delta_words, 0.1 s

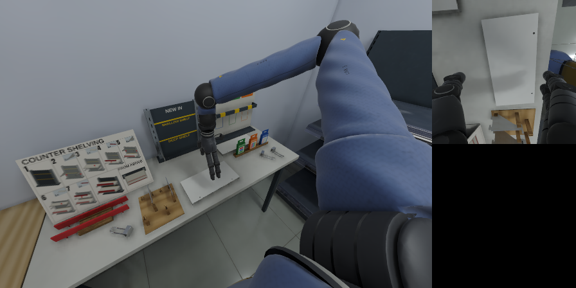R -40 539 534, -1 100 0, 41 0 -91, 152, tips 0 -92 176, 15 90 178, -15 91 178. Base. Camera 656, 0 61 79, 100 0 0

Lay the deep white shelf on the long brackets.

R right 5 down 22 near 17 ccw 7i500500500m500500500 B500500500
